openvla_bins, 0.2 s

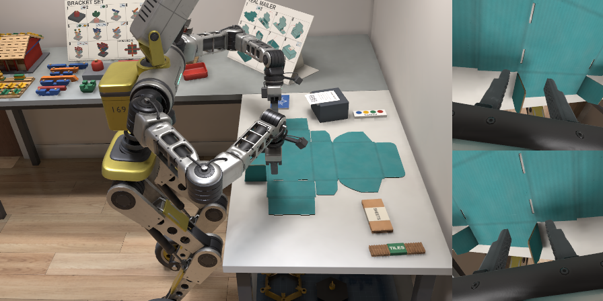R 150 37 1538, 11 55 83, -5 83 -55, 52. L 172 -111 1745, 5 97 25, -11 25 -96, 52. Base. Camera 1017, -8 -81 -58

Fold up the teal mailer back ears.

167 141 117 105 129 131 131 169 126 137 151 127 126 131 128 128 128
